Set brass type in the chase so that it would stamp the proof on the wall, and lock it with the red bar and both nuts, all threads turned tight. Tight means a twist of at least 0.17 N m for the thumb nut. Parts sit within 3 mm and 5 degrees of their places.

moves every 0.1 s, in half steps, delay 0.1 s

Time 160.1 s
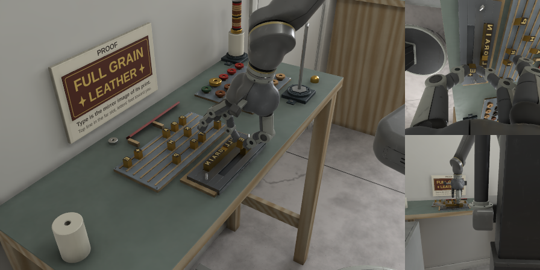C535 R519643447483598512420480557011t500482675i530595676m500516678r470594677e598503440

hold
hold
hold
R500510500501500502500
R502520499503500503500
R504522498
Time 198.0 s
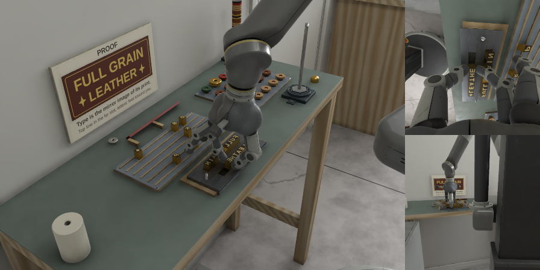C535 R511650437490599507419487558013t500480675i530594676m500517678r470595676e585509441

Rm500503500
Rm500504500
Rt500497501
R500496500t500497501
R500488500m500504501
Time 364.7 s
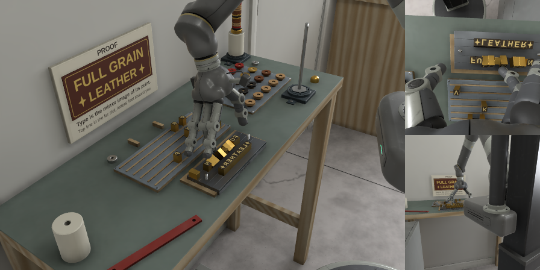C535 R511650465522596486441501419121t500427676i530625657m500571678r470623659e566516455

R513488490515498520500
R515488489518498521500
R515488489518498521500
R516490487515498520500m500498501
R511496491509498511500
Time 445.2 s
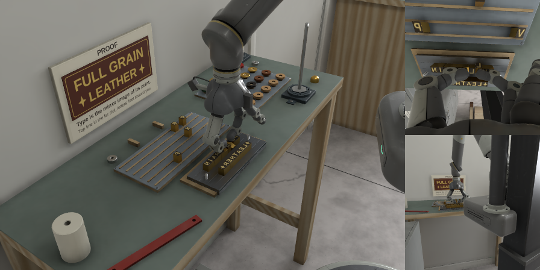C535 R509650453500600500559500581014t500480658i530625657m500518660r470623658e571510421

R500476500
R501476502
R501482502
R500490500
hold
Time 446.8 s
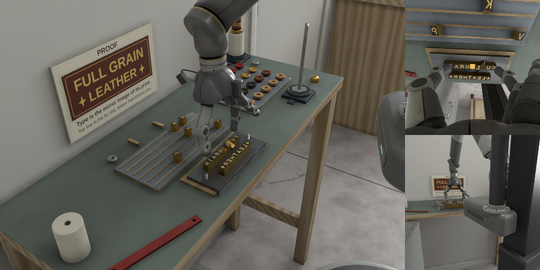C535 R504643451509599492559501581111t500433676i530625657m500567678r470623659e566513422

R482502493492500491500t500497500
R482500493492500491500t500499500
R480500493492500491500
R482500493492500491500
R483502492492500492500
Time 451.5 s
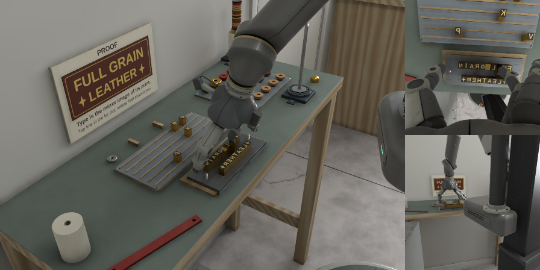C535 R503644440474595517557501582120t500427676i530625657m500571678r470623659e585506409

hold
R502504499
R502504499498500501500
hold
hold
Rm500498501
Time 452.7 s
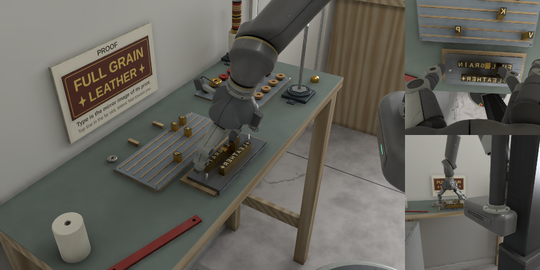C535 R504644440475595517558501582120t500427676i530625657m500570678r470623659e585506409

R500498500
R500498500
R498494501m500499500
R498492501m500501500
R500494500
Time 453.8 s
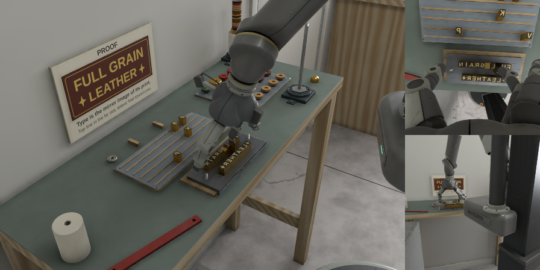C535 R504643441475595516558502582116t500429676i530625657m500568678r470622659e587505411

R511494517494500492500m500488500
R513496521493500490500t500505500m500488500
R516496522493500488500t500504500m500488498
R516498523492500486500t500506500m500488494
R515498524490500487500t500508500m500488488
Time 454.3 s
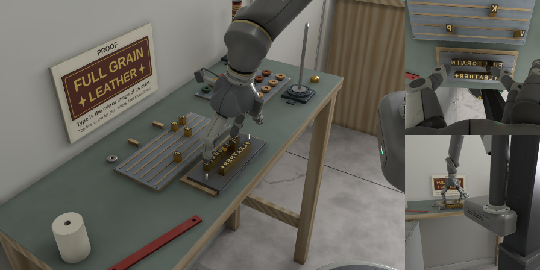C535 R508642446484598510558501582084t500441676i530625657m500548677r470622659e585504416

R515500524493500488500t500509500m500487485
R516500523493500488500t500510497m500489489
R513500521493502490500t500512490m500490494
R512502519494502492500t500512486m500491498
R511504515494500492500t500512485m500487499
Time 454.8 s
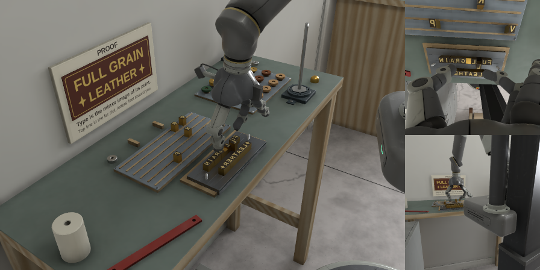C535 R512642452494600504558500581051t500456671i530625657m500529661r470622659e581505420

R507502512495500493500t500510490m500494500
R507502510496500495500t500507495m500495500
R506504508498500494500t500506499m500497500
R504506505t500505501
R501506502t500505501
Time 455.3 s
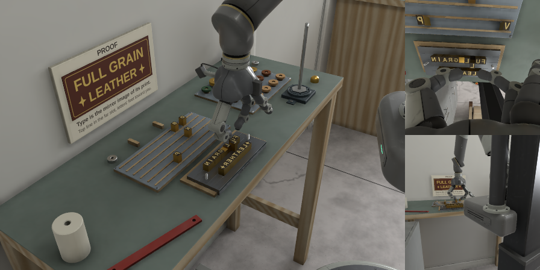C535 R514643455500600500558500581027t500469657i530625657m500519660r470622659e578506421

R500506500t500507500
R500508500t500506500
R500512500t500505500
R501514502t500505500
R501512502t500502499i500499501m500495498r500502498
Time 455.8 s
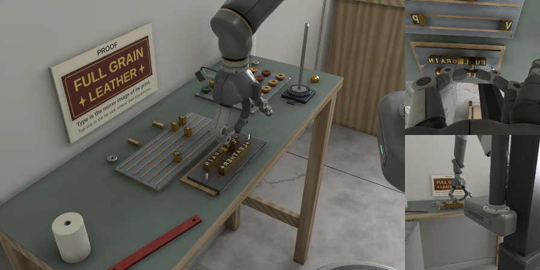C535 R514645455500600500558500581018t500477658i530625657m500518660r470622659e576507421

R500510500t500502500i500500499m500499500r500503497
R501506497t500502498i500499501m500495498r500502498
R502504499t500501500i500501499m500502501r500504496
hold
hold
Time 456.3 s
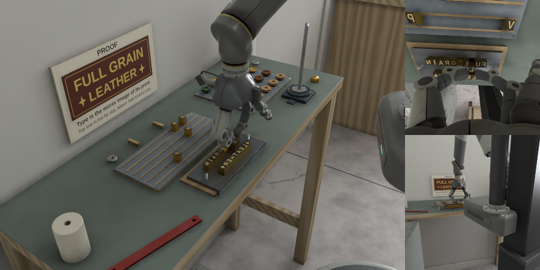C535 R514647455500600500558500581013t500480657i530625657m500516659r470621660e575508421

Ri500502498r500505496
hold
R500500500r500503497
R499504498499500503500
R499510498500500504500
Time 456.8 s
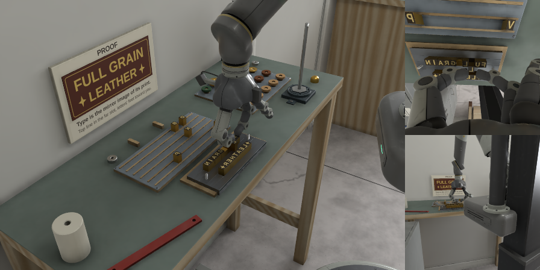C535 R514648455500600500558500581015t500480658i530623659m500518660r470625657e575508421

R500510500
R500508500
R500506500
R500504500
hold
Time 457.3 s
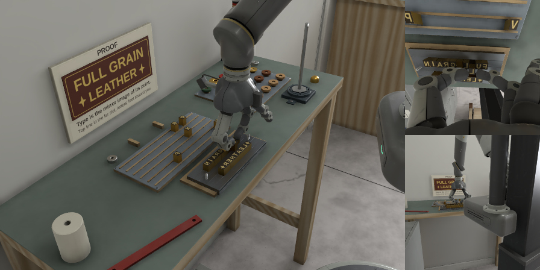C535 R514650454498600500558501581015t500480658i530623659m500518660r470625657e574508421

hold
Rt500504500i500502498m500496500
Rt500505500m500495500
Rt500501499m500498499r500499501
Rt500503499i500499500m500496498r500495504
Rt500499500i500502498m500499500r500500501
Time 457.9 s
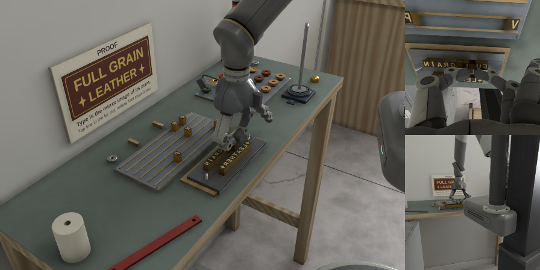C535 R514650454498600500558501581008t500483657i530622659m500514660r470625657e574509421

Rt500501499i500502498m500496499r500498502
Rt500503499i500499501m500495498r500493506
Ri500494504r500492506
R500498500i500492506m500495498r500492506
R495498504495500493500i500493505r500492506
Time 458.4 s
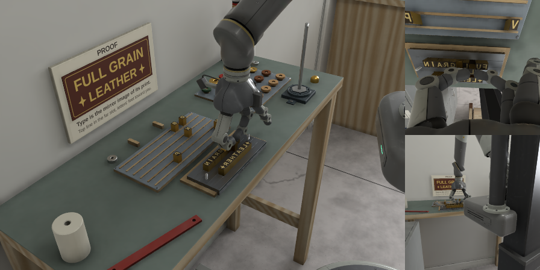C535 R514650454498600500558501581007t500483658i530615665m500513660r470616664e574508421

R491498508491500489500t500504498i500492505m500494497r500492505
R487500510487500486500i500492505r500492505
R489500509489500485500i500493504r500492505
R494502507494500492500i500493504r500492505
R496504502i500494503r500492505
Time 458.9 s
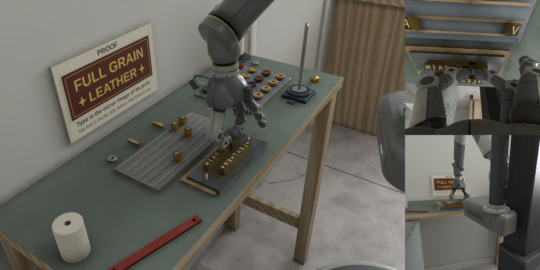C535 R512650456509599492559501581007t500483658i530604672m500513660r470605671e566513423

R498502501
Ri500496502r500497501
R497500503
Ri500496501
R500500500503500503500r500497501
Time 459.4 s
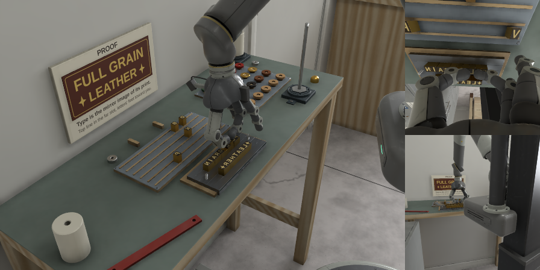C535 R511650457509599492559501581007t500483658i530598675m500513660r470597675e565513423

R502500499505500507500
R503500497507500510500
R504502498507500510500
R506502498506500508500
R503500497506500508500t500500501i500530481m500503502r500530481
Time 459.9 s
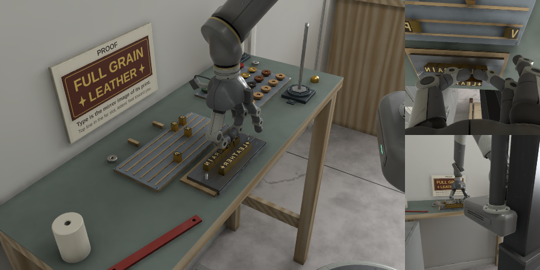C535 R512651456502600496558502581000t500485657i530595676m500508657r470595676e570511422

Ri500525485
Ri500521486
Ri500509493
hold
Rt500496500m500504500
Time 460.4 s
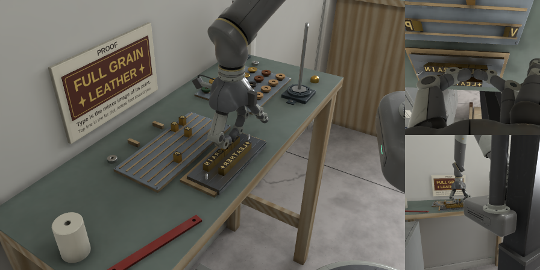C535 R512651456499600499558502581004t500485658i530624658m500512660r470624658e571510422

R500498500t500488500m500513500
R500496500t500487500m500513500
R500490500t500490501
R500484500t500495500
R501478502
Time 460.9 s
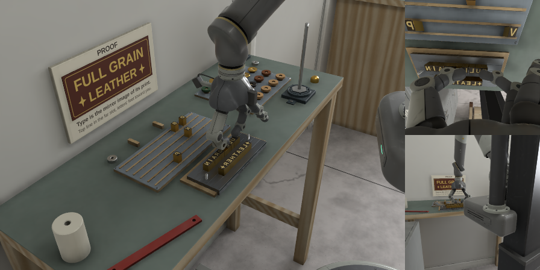C535 R512649456499600498558502581029t500473658i530624658m500525660r470624658e573509422

R500476500
R500476500
R500480500
R500490500
hold
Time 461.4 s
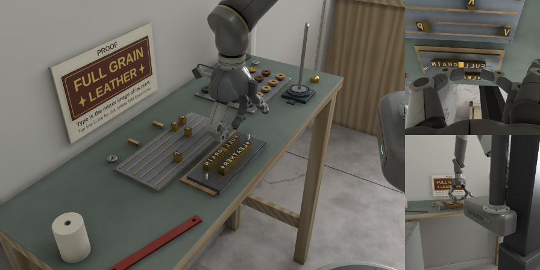C535 R512643456499600499558502581031t500472658i530624658m500526660r470624658e576507422

hold
hold
R498500494502496499500
R490502482502490499500
R477504460500480500500
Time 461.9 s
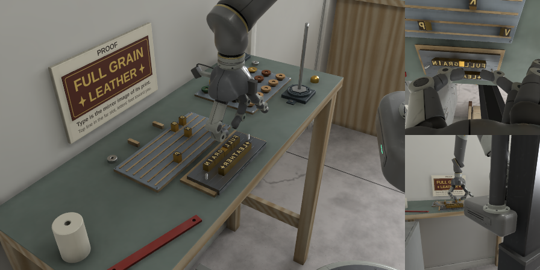C535 R511643454499600499555501583031t500472658i530624658m500526660r470624658e576507421

R463506439500470500500
R455506426500462500500
R452506418500458500500
R453504416500458500500
R453500416500458500500
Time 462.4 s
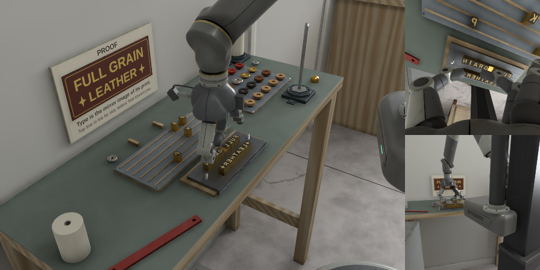C535 R499645434500600499523501597031t500472658i530624658m500526660r470624658e571511415

R451500416501456502500
R451500416500456500500
R451500416500458500500
R451500416498458501500
R451500416498458501500
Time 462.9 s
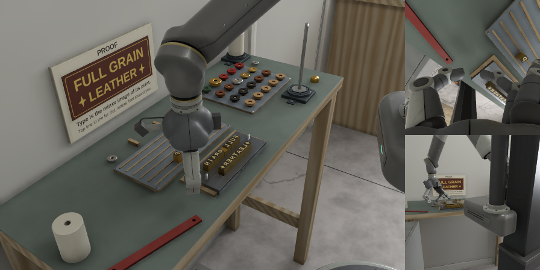C535 R486645411501600500482500598031t500472658i530624658m500526660r470624658e565517408

R451500416500458500500
R451500416501458502500
R452500418499458503500
R457498425498462501500e476532473
R465504437498470501500
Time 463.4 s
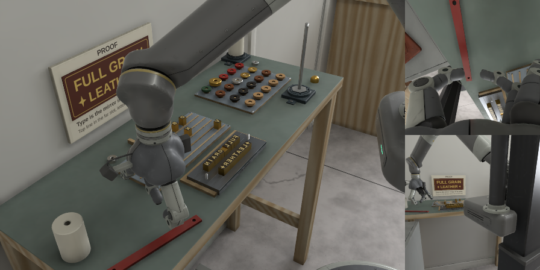C535 R473645388500600501445500584031t500472658i530624658m500526660r470624658e557525401

R476526458498480501500
R487544479498490501500
R495542493498496501500
R499528498
R503514501
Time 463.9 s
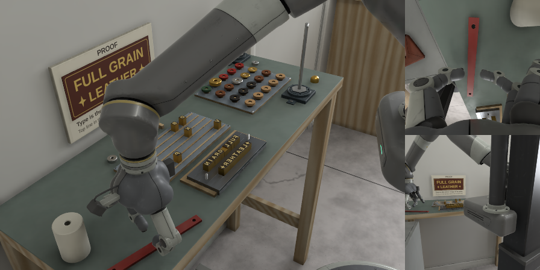C535 R470653382501600500437501577031t500472658i530624658m500526660r470624658e552532398

R501506502
R499502503
hold
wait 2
R503506501
R503514501502500499500
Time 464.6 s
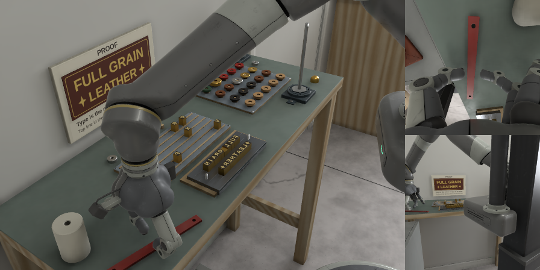C535 R470654382500600500437500578031t500472658i530624658m500526660r470624658e552532398

R503518501
R500518500
R500514500
R501510502
hold
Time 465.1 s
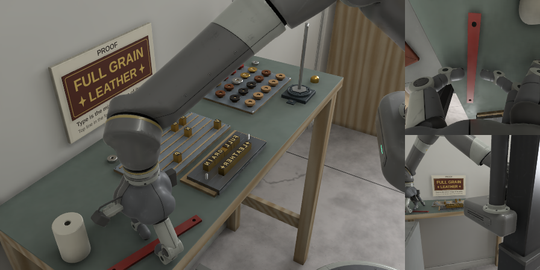C535 R470659382501600500437500577031t500472658i530624658m500526660r470624658e550534397

R500504500
hold
hold
R500498500
R502496499
R500496500
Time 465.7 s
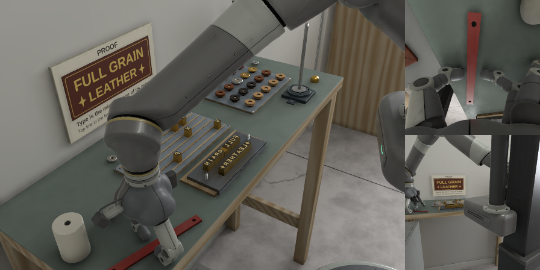C535 R470659382501600500437500578031t500472658i530624658m500526660r470624658e550534397

R500498500
hold
hold
R500498500t500509500m500492500
Rt500513500m500488500
R500498500t500505500m500495500
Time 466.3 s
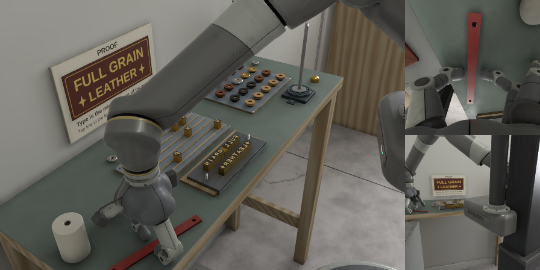C535 R470659382501600500437500578019t500478658i530624658m500520660r470624658e550534397

Rt500501499i500499500m500498499r500499500
Rt500502498i500496504m500496497r500496504
Rt500504498i500492507m500494497r500492507
Rt500501500i500504496m500498501r500504496
Rt500499501m500500501
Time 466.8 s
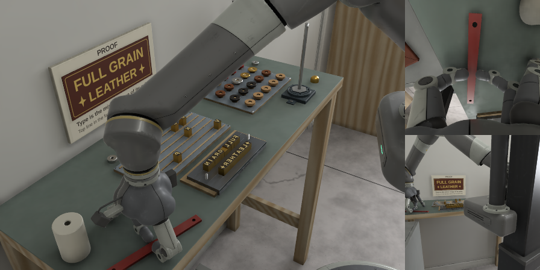C535 R470658382501600500437500578013t500480657i530618663m500516659r470618662e550534397

R500496500t500501499i500504497m500497499r500504497
R500494500t500504498i500493506m500493497r500493506
R500488500t500505498i500492506r500492506
R501484502i500492506r500492506
R501482502i500492506m500493497r500492506
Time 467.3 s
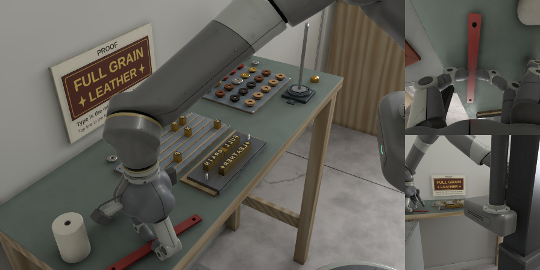C535 R470656382500600500437500578012t500480658i530615665m500516660r470615665e551533397

R500482500t500505498i500492505m500492496r500492505
R500486500i500492505r500492505
R500492500i500492505r500492505
Ri500492505r500492505
Ri500492504r500492504
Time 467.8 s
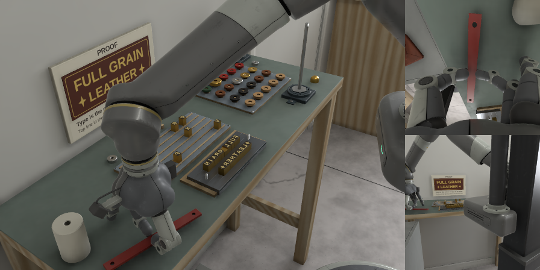C535 R470653382501600500437500578012t500481658i530604672m500516660r470604672e552532398

hold
hold
R500506500i500496501r500496502
R500512500
R500514500
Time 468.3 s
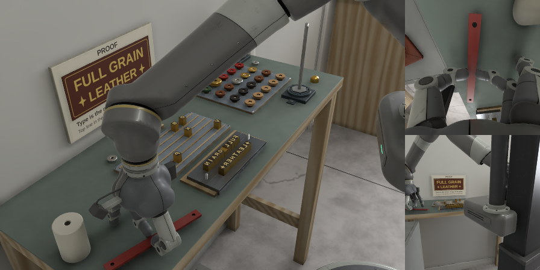C535 R470655382501600500437500577012t500481658i530595676m500516660r470596676e552533398

R500514500
R501512502
R503512501
R501512502
R501512502497500499500
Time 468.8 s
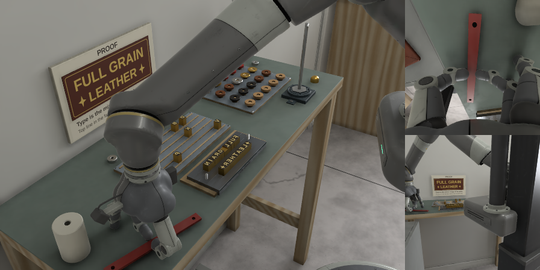C535 R470656382499600502437498578012t500481658i530595675m500516660r470596676e552533396

hold
hold
hold
Rt500503498m500496498r500499500
Rt500500499m500499500r500500501
Rt500498500m500502500r500500501
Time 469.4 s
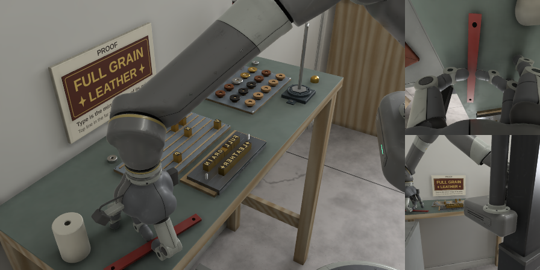C535 R470657382498600502437497578012t500481658i530595675m500516660r470596676e552533396

Rt500497500m500503500r500499500
Rt500495500m500505500r500501499
Ri500502499m500504500r500502499
Ri500504498m500503500r500504498
Rt500499500i500505498
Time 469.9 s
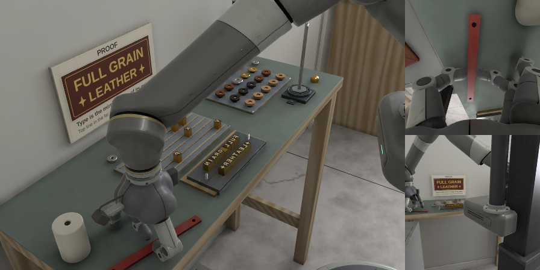C535 R470657382498600502437497578021t500476658i530596675m500520660r470598675e552533396

hold
R501508502r500501499
R501510502
hold
R499510503
Ri500499501r500499501
Ri500498501
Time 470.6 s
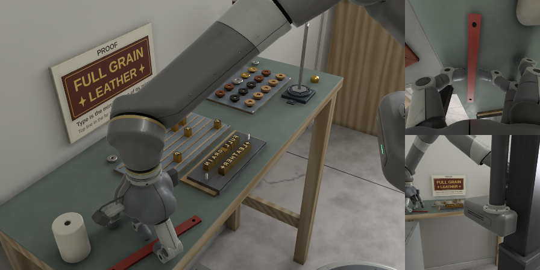C535 R470657382498600502437497578023t500475658i530601673m500521660r470601673e552533396

hold
Rr500498501
R501510502i500498501r500498501
Ri500497501
Ri500514492r500513492
Ri500515491r500515491
Ri500515491r500515490
Ri500514489r500514489
Ri500514489r500514489
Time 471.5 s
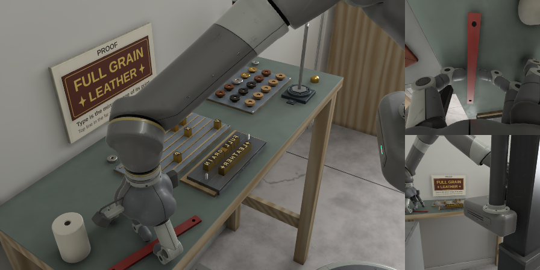C535 R470659382499600501437499578023t500475658i530616664m500521660r470616664e551534397

Ri500511490r500510492
Ri500505496
Ri500501500r500500499
Ri500499501r500499501
hold
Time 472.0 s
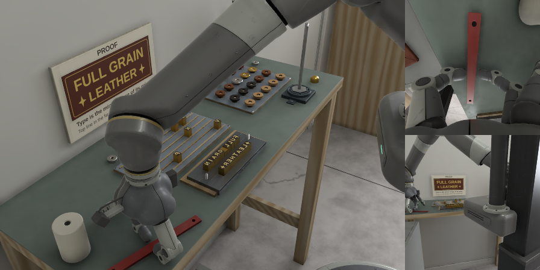C535 R470659382500600500437500578023t500475658i530628654m500521660r470626655e551534397

Ri500500499
Ri500503497r500499501
hold
Rt500505500i500501499m500495500r500498502
hold
Rt500505500m500495500
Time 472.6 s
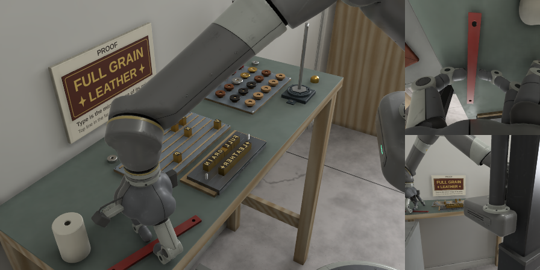C535 R470659382500600500437500578019t500477658i530624658m500519660r470626656e551534397

Rt500504500m500495500
Rt500503500m500497500
Rt500499499m500499499
Rt500501498i500501499m500496497r500498502
Rt500502497i500497502m500493496r500494505
R500498500t500504498i500493505r500491508
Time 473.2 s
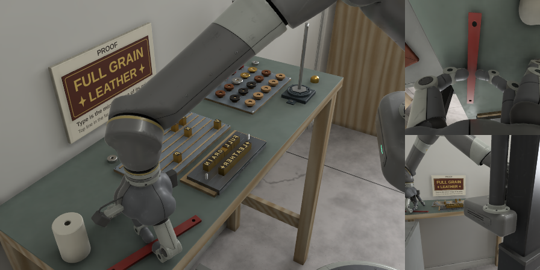C535 R470659382500600500437500578012t500480658i530621660m500515660r470624658e551534397

R500496500t500505498i500492506m500492497r500492507
R500492500i500495504r500492506
R502488499i500497502r500492506
R500484500i500498501m500492496r500494504
R501480502
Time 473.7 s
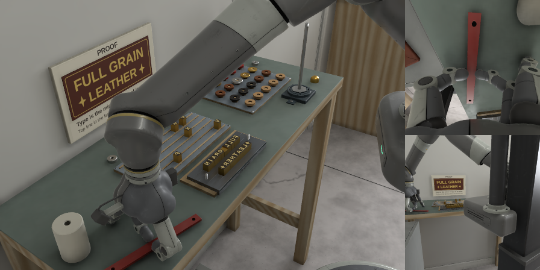C535 R470657382500600500437499578012t500480658i530609669m500515660r470609669e552533397

R501482502i500496502
R500488500i500495503
R500494500i500494503r500503498
R500496500i500494503
hold
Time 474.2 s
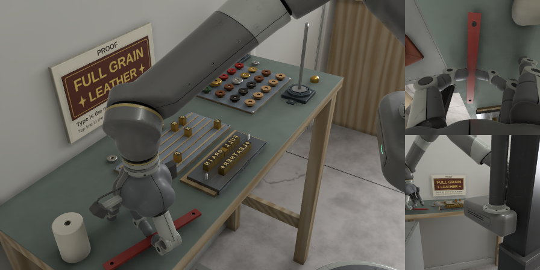C535 R470653382500600500437500578012t500480658i530603673m500515660r470604673e553531398

Ri500495502
hold
Ri500495502
hold
R501496502
R502486504
R507476512
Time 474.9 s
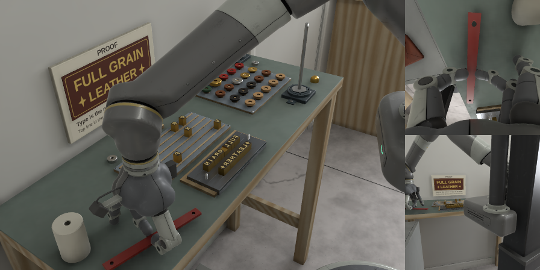C535 R470653382500600500437500578012t500480658i530595676m500515660r470604673e553531398

R513468521500498500500
R522468536500494500500
R536474554500492500500
R545480570500490500500
R551488578499488498500
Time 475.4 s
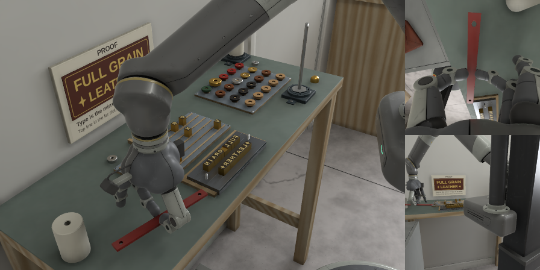C535 R476645392499600500433499575012t500480658i530595676m500515660r470604673e560521405

R554494586501488497500
R555498590502488499500
R558498591500488500500
R558500591499488498500
R556500591501488497500
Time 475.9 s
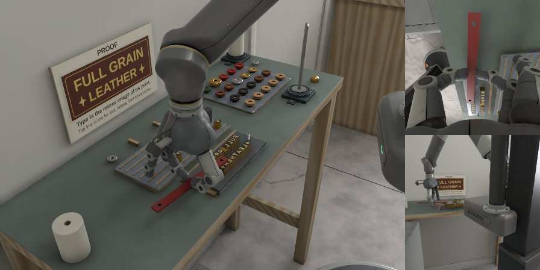C535 R491644416499600500425500566012t500480658i530595676m500515660r470604673e569512418

R555500588502488499500
R551500580502490499500
R545500570502492499500
R537502556
R528506545499498498500
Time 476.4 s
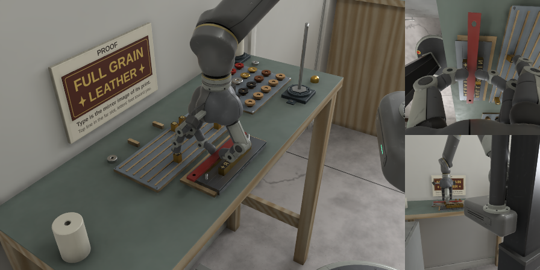C535 R505644438499600500419499559012t500480658i530595676m500515660r470604673e576507427

R520510533
R514514522
R509516511502500499500
R504514505
R501510502
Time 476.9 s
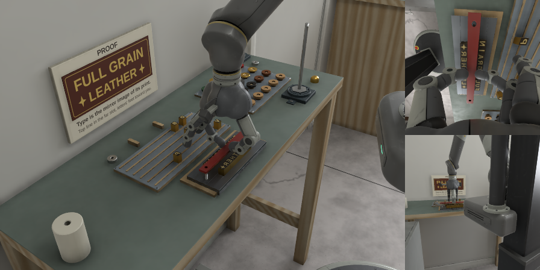C535 R509648445500600500419500558012t500480658i530595676m500515660r470604673e575507429

hold
R500502500
hold
hold
hold
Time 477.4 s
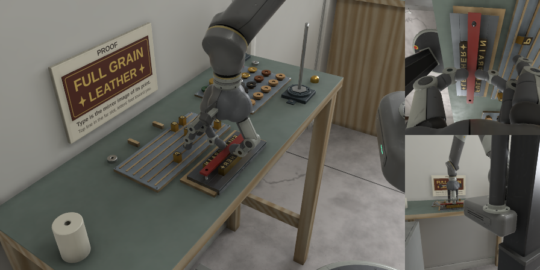C535 R509649445500600500419500558012t500480658i530595676m500515660r470604673e575508429

R500500500
R497502499
R497504499
R500506500
hold
hold
